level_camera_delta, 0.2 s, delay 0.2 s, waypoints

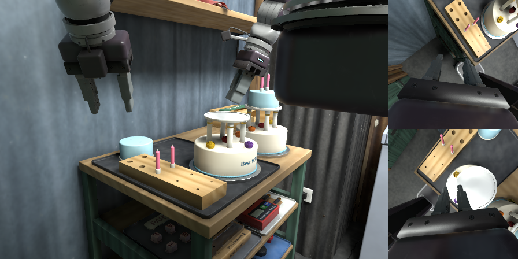R 108 90 702, -39 92 -4, -22 -5 97, 22. L -146 75 471, 3 89 46, 100 -5 5, 50. Base. Camera 323, 0 25 97, 100 -2 0

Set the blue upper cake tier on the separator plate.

R485491502494514505500 L478536541502491499492 B500500500
